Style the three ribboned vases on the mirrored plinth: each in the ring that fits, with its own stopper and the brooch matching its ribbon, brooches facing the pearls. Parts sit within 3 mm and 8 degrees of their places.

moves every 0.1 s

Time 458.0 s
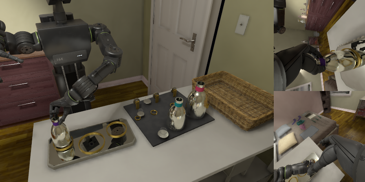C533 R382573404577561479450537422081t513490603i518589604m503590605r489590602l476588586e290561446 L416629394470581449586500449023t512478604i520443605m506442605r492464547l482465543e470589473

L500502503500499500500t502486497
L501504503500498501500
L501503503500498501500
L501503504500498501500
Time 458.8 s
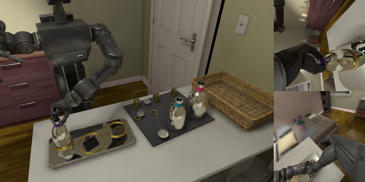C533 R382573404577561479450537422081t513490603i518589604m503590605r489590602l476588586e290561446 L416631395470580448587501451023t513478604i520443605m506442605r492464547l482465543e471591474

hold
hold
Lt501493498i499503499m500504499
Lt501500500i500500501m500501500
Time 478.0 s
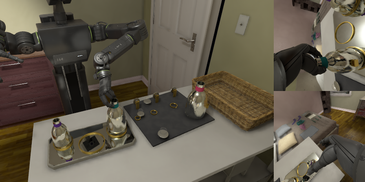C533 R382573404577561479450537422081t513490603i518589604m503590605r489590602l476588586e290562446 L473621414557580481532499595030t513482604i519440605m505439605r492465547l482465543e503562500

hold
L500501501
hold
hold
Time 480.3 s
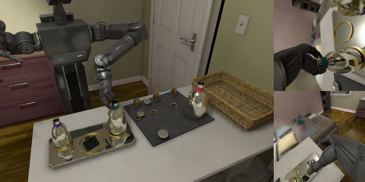C533 R382573404577561479450537422081t513490603i518589604m503590605r489590602l476588586e290562446 L474623415557580481532499595030t513482604i519440605m505439605r492465547l482465543e503563500

L499503502
L500503501
L500502500500501500500
hold
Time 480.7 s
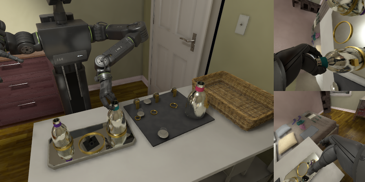C533 R382573404577561479450537422081t513490603i518589604m503590605r489590602l476588586e290562446 L474624415557580480533500594030t512482604i519440605m505439605r492465547l482465543e503564500

hold
hold
L501501501t499488498i500506498m500507498r500499500
Lt500496499i500502499m500502499
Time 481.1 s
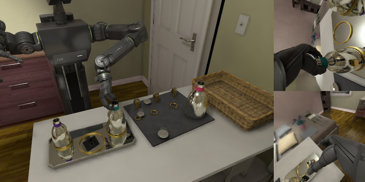C533 R382573404577561479450537422081t513490603i518589604m503590605r489590602l476588586e290561446 L474624414557580480534500594030t512483604i519440605m505439605r492464547l482465543e503564500

Lt501500500i500499500m500499500r500501500
Lt501501500i500498501m500498500r500501500
Lt501501500i500497501m500498501
L499499502t500501500i500497500m500497500
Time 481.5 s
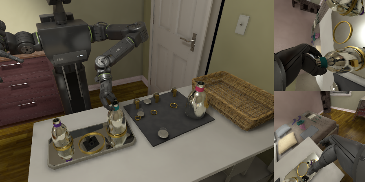C533 R382573404577561479450537422081t513490603i518589604m503590605r489590602l476588586e290561446 L474624414557580480534500594035t512485604i519438606m505437606r492465547l482465543e503565500

L496493503t500505500i500495500m500495500r500500501l500500501
L492488504t500510500i500490500m500490500r500502502l501502502
L491483505500499500500t501514500i500486500m500486500r500501505l500501504
L493481505500498500500t501517500i500483500m500483500r500501503l500501503
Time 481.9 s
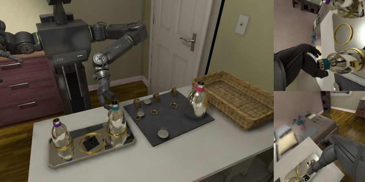C533 R382573404577561479450537422081t513490603i518589604m503590605r489590602l476588586e290562446 L471620415557580480533500594060t512497605i520425606m505424606r492467551l482467546e503563500

L501473504500495500500r500500502e497482502
L509464504500493500500r499499503l500500501
L523456506500489500500l500500501
L536454508500486500500r500499503l500500501
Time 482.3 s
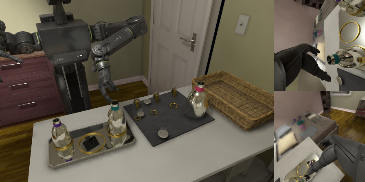C533 R382573404577561479450537422081t513490603i518589604m503590605r489590602l476588586e290561446 L475608417559580485524500597079t513506604i520415606m505415606r491466554l482467547e503556502

L549461511500484500500r500500502l500500501
L557470513500482500500l500500501e510490523
L562481515500481500500l500500501e510495522
L565490516500481499500l501500501e510499520
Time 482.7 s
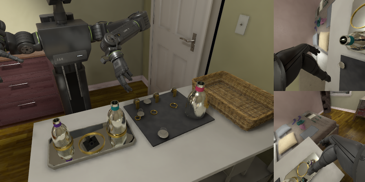C533 R382573404577561479450537421081t513490603i518589604m503590605r489590602l476588586e290561446 L495599421560580498503500600079t513506604i520415606m505415606r492466555l482467549e506552510

L566496516500481499500l501500501e510503519
L566501516500480499500e509506515
L566503516500480499500l500500501e507507511
L566506517500480499500e506508508
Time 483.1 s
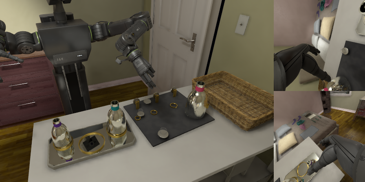C533 R382573404577561479450537422081t513490603i518589604m503590605r489590602l476588586e290561446 L518599426559580512480500598079t513506604i520415606m505415606r492466555l482467550e509554516

L566507517500480499500e505509505
L566508517500480499500e504510503
L565509516500480499500e502510498
L565510516500480499500e501512494
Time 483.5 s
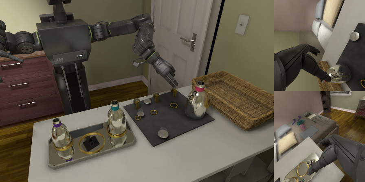C533 R382573404577561479450537422081t513490603i518589604m503590605r489590602l476588586e290561446 L541602432555580526457499590079t513506604i520415606m505415606r492466555l482467550e511557517

L565510516500481499500e499511491
L565510517500482499500e498512487
L562510516500484499500
L556510515500485498500
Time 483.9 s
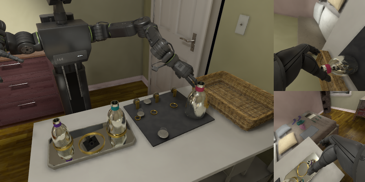C533 R382573404577561479450537421081t513490603i518589604m503590605r489590602l476588586e290562446 L563606438548579538439499579079t513506604i520415606m505415606r492466555l482467550e511561514

L547509513500488498500
L536508510500491499500
L524507508500495499500
L514506505
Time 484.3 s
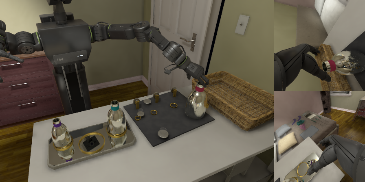C533 R382573404577561479450537422081t513490603i518589604m503590605r489590602l476588586e290562446 L575609441544579543431499572079t513506604i520415606m505415606r492466555l482467550e509565509

L507504504500499499500
hold
hold
hold
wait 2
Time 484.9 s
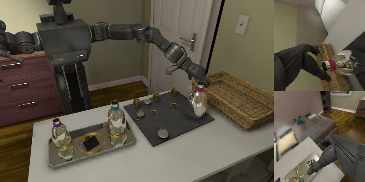C533 R382573404577561479450537422081t513490603i518589604m503590605r489590602l476588586e290562446 L576609442544579543431500572079t513506604i520415606m505415606r492466555l482467550e509567508

L499500500
L498500500
hold
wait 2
L503505505499500500500t500497500i500502500m500502500
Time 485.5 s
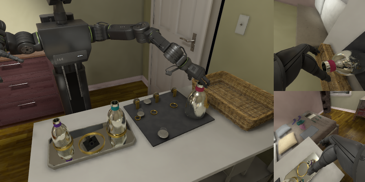C533 R382573404577561479450537422081t513490603i518589604m503590605r489590602l476588586e290562446 L576610442544579543431500572079t513506604i520415606m505415606r492466555l482467550e509567508

L507511509t500491500i500507500m500508500
L510518512t500489500i500511500m500511500
L512521514t500496501i500501500m500501500
L511519512t499500500i500499500m500501500
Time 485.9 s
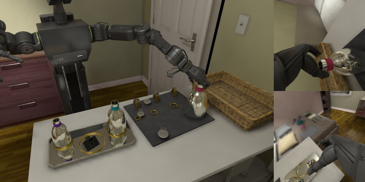C533 R382573404577561479450537421081t513490603i518589604m503590605r489590602l476588586e290562446 L579615444544579542431500572061t513497605i519424606m505423606r492466555l482467550e510569510

L508514510t500498500i500503500m500503500
L504508506t500499499i500502499
L501503504t500498499i500502499
Lt500499500m500502500
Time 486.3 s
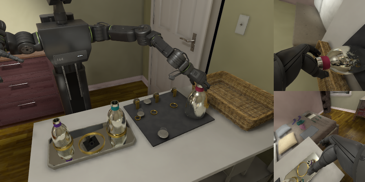C533 R382573404577561479450537422081t513490603i518589604m503590605r489590602l476588586e290562446 L581619447544579542431500572058t513496605i519425605m505426606r492466555l482467550e511571511

Lt500491500i500505500m500506499r500500499l500500499
Lt500499500i500502500m500500499r500501500l501500500
hold
Lt500498500i500505500m500505500l500500501
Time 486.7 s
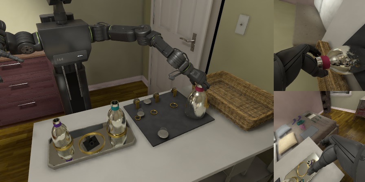C533 R382573404577561479450537422081t513490603i518589604m503590605r489590602l476588586e290562446 L581619447544579542431500572053t513493605i519428605m505428605r492467555l483467550e511571511

Lt500490500i500511500m500512500
Lt500488500i500512500m500512500r500499500
Lt500498500i500501500m501500500
Lt500494499i500501500m500501499r500499499l500500499
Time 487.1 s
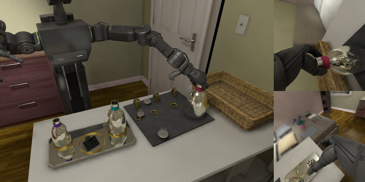C533 R382573404577561479450537422081t513490603i518589604m503590605r489590602l476588586e290562446 L581619447544579542431500572039t513487605i520436605m505435605r492466555l482467550e511571511

Lt501486497i500504499m500505498r500500497l501500498
Lt501482496i499507499m500507498
Lt501485497i499507499m500507498l501500498
L499497501t501482496i499511498m500511497r500500498l500500498
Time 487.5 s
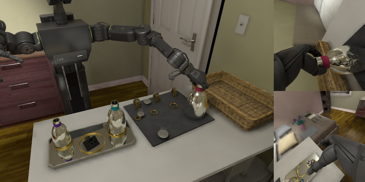C533 R382573404577561479450537422081t513490603i518589604m503590605r489590602l476588586e290562446 L581619447544579542431500572035t513484604i520436605m505436605r492466553l483467548e511571511

L499493501r500500498l500500498
L499486501r500500498l500500498e498491499
L499479501r500500498l500500498
L498476501
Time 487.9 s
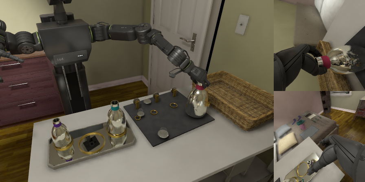C533 R382573404577561479450537422081t513490603i518589604m503590605r489590602l476588586e290561446 L581615447544579542431500572035t514484604i520437605m505437605r492466550l482467545e511569511

L498478501t499481496m500510498r500500498l500499498
L498483501
L499490501
Lm499510497r500499499l500499499
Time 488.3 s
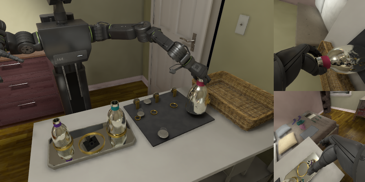C533 R382573404577561479450537422081t513490603i518589604m503590605r489590602l476588586e290561446 L581610447544579542431500572035t514484605i520437605m506437605r492466548l482466544e511567512

hold
hold
hold
Lr500499499
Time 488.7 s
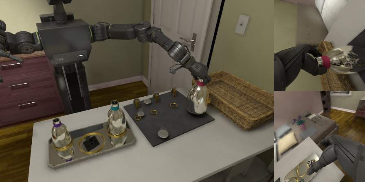C533 R382573404577561479450537422081t513490603i518589604m503590605r489590602l476588586e290561446 L581610447544579542431500572035t514484605i520437605m505437605r492465548l482465543e511567512

hold
L498497501
hold
hold
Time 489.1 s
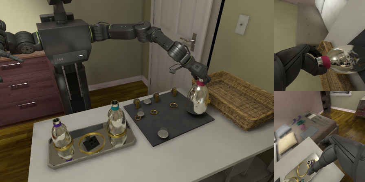C533 R382573404577561479450537422081t513490603i518589604m503590605r489590602l476588586e290561446 L581610447544579542431500572035t514484605i520437605m505437605r492465547l482465543e511566512

hold
L498495502t498481495r499499500
L498492501500501500500
L497484501500504500500
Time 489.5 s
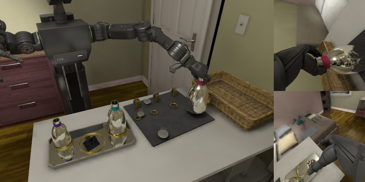C533 R382573404577561479450537422081t513490603i518589604m503590605r489590602l476588586e290561446 L581609447544579542431500572035t513484604i520437605m505436605r491464547l482465543e511566512

L495477500500507500500
L490467499500511500500
L486460497500514500500
L479453493500517500500
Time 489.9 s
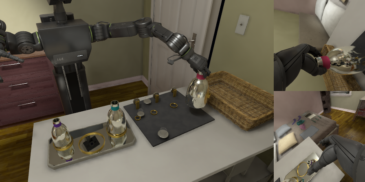C533 R382573404577561479450537421081t513490603i518589604m503590605r489590602l476588586e290561446 L578598446550579536441500581035t512484604i520437605m505436605r491464547l482465543e512562517

L474451491500520500500e501480517
L467452487499522500500e500480516
L462457485499523500500e500483513
L458463482500523500500e498485510
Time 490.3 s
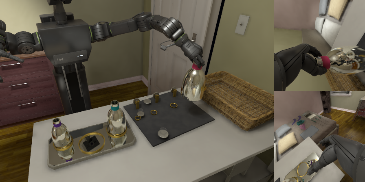C533 R382573404577561479450537421081t513490603i518589604m503590605r489590602l476588586e290562446 L568583440557579522464500593035t512484604i520437605m505436605r491464547l482465543e512556523

L455468481500523500500
L454473479500523500500
L453477479500524500500
L453481478500524500500
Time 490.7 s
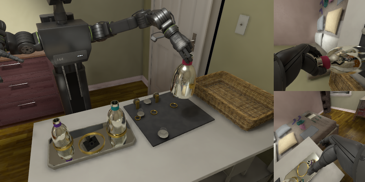C533 R382573404577561479450537422081t513490603i518589604m503590605r489590602l476588586e290561446 L552574433562579505491500600035t512484604i520437605m505436605r491464547l482465543e512552526

L453484478500524501500
L454486478500523501500
L454487477500523501500e496497491
L455488477499524500500t501481496e496497489
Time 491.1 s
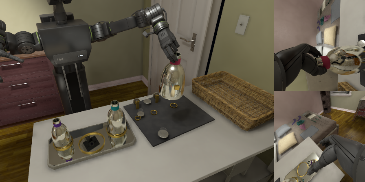C533 R382573404577561479450537422081t513490603i518589604m503590605r489590602l476588586e290561446 L537570424560579489519500598035t512484604i520437605m505436605r491464547l482465543e511551524

L456488477499524500500e495496487
L456489477499524500500e494497484
L456490477500523500500
L457491477500523501500
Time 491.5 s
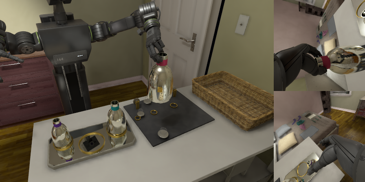C533 R382573404577561479450537422081t513490603i518589604m503590605r489590602l476588586e290562446 L522567415555579472546500589035t513484604i520437605m505437605r491464547l482465543e509550520

L457492477500523501500
L457493478500524501500
L457495479499524500500
L456497480499524500500
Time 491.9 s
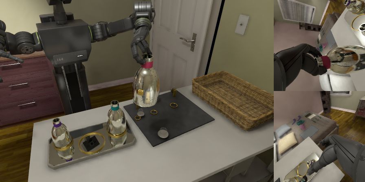C533 R382573404577561479450537422081t513490603i518589604m503590605r489590602l476588586e290562446 L507565406545579458569500573035t513484605i520437605m505437605r491464547l482465543e507551512

L455499481499523500500e488503475
L454501482500523500500
L453502484500523500500
L453506487500524500500
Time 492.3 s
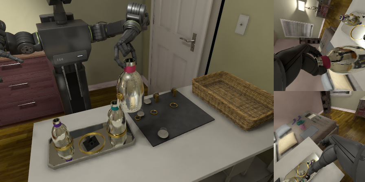C533 R382573404577561479450537422081t513490603i518589604m503590605r489590602l476588586e290562446 L491566399531579448586500551035t513484605i520437605m505437605r491464547l482465543e503553504

L452509489499524500500
L453512491499523500500
L452516493500523500500e486513477
L453521495500523501500e487514479
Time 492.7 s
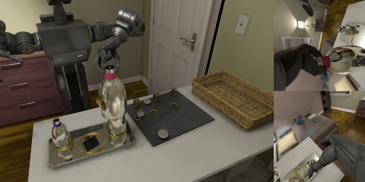C533 R382573404577561479450537422081t513490603i518589604m503590605r489590602l476588586e290562446 L474571395516579441597500525035t513484605i520437605m505437605r491464547l482465543e498557496

L454525497500523501500t499481496
L457531499500524501500
L460536500500524500500
L465542501500523500500
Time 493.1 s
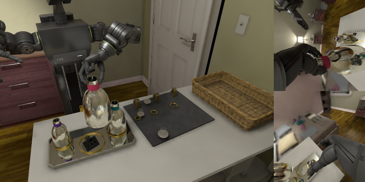C533 R382573404577561479450537422081t513490603i518589604m503590605r489590602l476588586e290561446 L458583394498579439600500497035t513484605i520437605m505437605r491464547l482465543e494564489

L470547501500522500500
L477549502500521500500e485528484
L483549502500519500500e485527487
L489545502500515501500e486525489
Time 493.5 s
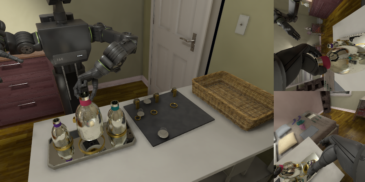C533 R382573404577561479450537422081t513490603i518589604m503590605r489590602l476588586e290561446 L450600394484579441596500473035t513484605i520437605m505437605r491464547l482465543e490574484

L493541503500511500500e489521491
L496532503500507500500
L499523503500504500500
L500514502500502500500
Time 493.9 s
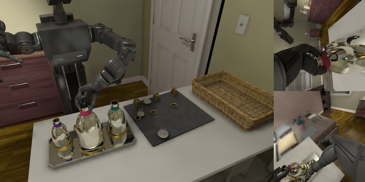C533 R382573404577561479450537422081t513490603i518589604m503590605r489590602l476588586e290562446 L448611394478579443594500465035t513484605i520437605m505437605r491464547l482465543e487581482

L500508502
hold
hold
L501499502
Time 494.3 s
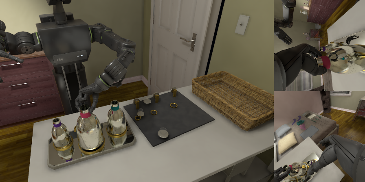C533 R382573404577561479450537422081t513490603i518589604m503590605r489590602l476588586e290562446 L448613394478579443593500464035t513484605i520437605m505437605r491464547l482465543e487582481

hold
hold
hold
hold
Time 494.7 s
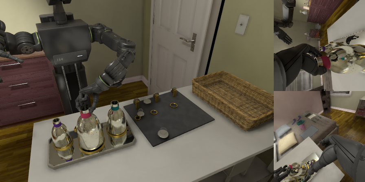C533 R382573404577561479450537422081t513490603i518589604m503590605r489590602l476588586e290562446 L448613394478579443593500464035t513485605i520437605m505437605r491464547l482465543e486582481

hold
L501498503
hold
hold
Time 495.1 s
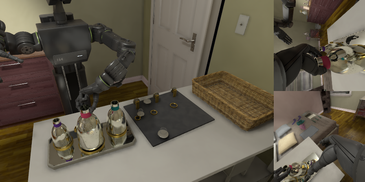C533 R382573404577561479450537422081t513490603i518589604m503590605r489590602l476588586e290562446 L449613394478579443593500464035t513484605i520437605m505437605r491464547l482465543e487582482

L501498503
hold
hold
hold
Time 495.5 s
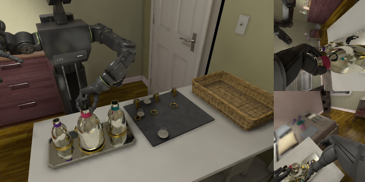C533 R382573404577561479450537422081t513490603i518589604m503590605r489590602l476588586e290562446 L449613394478579443593500464035t513484605i520437605m505437605r491464547l482465543e487582482

L500499502
L500501502
L500502503
L500502503
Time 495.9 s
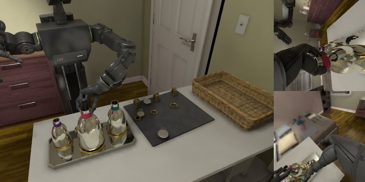C533 R382573404577561479450537422081t513490603i518589604m503590605r489590602l476588586e290562446 L449614394478579443593500464035t513484605i520437605m505437605r491464547l482465543e487583482

L500502503
L500502502
L500502502500499500500
L499501502
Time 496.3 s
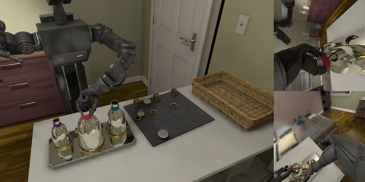C533 R382573404577561479450537422081t513490603i518589604m503590605r489590602l476588586e290562446 L449616394478579443594500465035t513484605i520437605m505437605r491464547l482465543e487583482

hold
L500500502
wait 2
L500500502499500501500t500490498i499505499m500506498
Lt501500500i501500500m500501500
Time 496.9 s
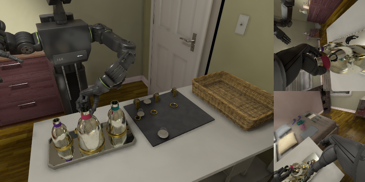C533 R382573404577561479450537422081t513490603i518589604m503590605r489590602l476588586e290562446 L448616394478579443594500465035t512485605i520437605m505437605r491464547l482465543e487584482

Lt500501500i500499500m500499500
L500500501499500500500t500501500i500498500m500498500
Lt500501500i500497500m500497500
Lt500502500i500497500m500497500
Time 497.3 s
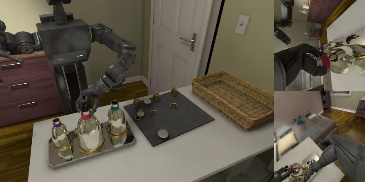C533 R382573404577561479450537422081t513490603i518589604m503590605r489590602l476588586e290562446 L448616394478578442594500465041t512488605i520435605m505434605r491464547l482465543e487584482

L500500502500496500500t500509500i500492500m500492500r500502502l500501502
L500499502501492500500t500512500i500488500m500488500r500502503l501502503
L500499503501489500500m500491500r500501506l501502504
L499498502501488500500t500504500r500501504l500500503
